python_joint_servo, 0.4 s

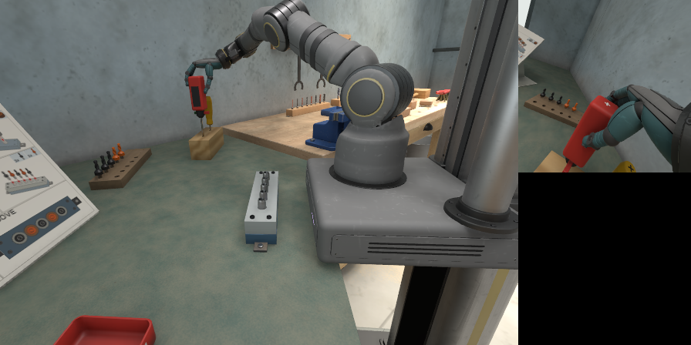R joints 37 52 -37 55 93 81 -75, 525 -360 1099, 37 34 -87, 92 -2 38, 42, tips 14 2 105, 20 62 105, 8 51 111. Torso joints 579. Base. Camera 225 517 1167, 11 -91 -39, -99 -10 -4
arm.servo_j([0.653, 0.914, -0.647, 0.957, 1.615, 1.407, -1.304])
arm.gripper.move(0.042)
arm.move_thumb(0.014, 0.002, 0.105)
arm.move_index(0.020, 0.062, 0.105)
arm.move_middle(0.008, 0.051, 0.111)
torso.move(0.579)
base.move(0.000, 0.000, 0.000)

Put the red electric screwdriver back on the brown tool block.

arm.servo_j([0.633, 0.957, -0.656, 1.025, 1.661, 1.390, -1.398])
arm.gripper.move(0.028)
arm.move_thumb(0.014, 0.020, 0.104)
arm.move_middle(0.005, 0.035, 0.104)
